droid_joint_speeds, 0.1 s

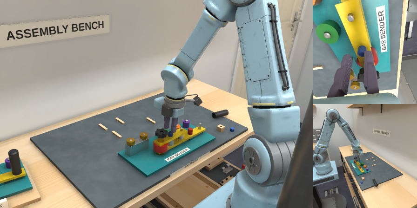R joints 25 23 24 133 -27 32 -84, 416 -35 105, 0 1 -100, -100 1 0, 22. Torso joints 497. Base. Camera -161 614 622, 64 -63 -44, -68 -73 5

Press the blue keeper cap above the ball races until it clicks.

[-0.02, 0.01, -0.01, 0.00, -0.01, -0.01, 0.02, 0.70, 0.000, 0.000, 0.000, 0.00]
